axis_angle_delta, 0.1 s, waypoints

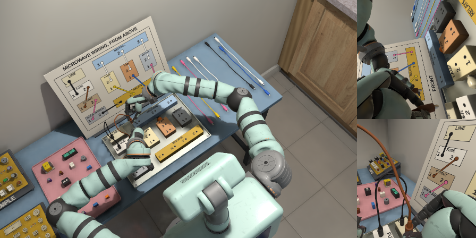R 577 -3 143, -37 54 -76, 82 57 2, 1, tips 13 29 104, 13 49 106, 6 38 54. L 508 43 145, 55 33 -77, -59 81 -7, 0, tips 14 -31 104, 13 -51 105, 6 -37 53. Base. Camera -81 148 1289, 42 -23 -88, -58 -82 -6

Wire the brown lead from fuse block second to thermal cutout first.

right position: 0.0 -0.1 0.0; rotation: -0.05 -0.79 0.62 0.4; gripper: 0.0; thumb: 0.1 0.7 -0.2; index: 0.1 -0.8 -0.3; middle: 0.0 0.0 0.0
left position: 0.0 -0.2 0.0; rotation: 0.23 0.97 -0.12 0.5; gripper: 0.0; thumb: 0.1 -1.0 -0.3; index: 0.1 1.0 -0.3; middle: 0.0 0.0 0.1
base: -0.6 4.7 0.0
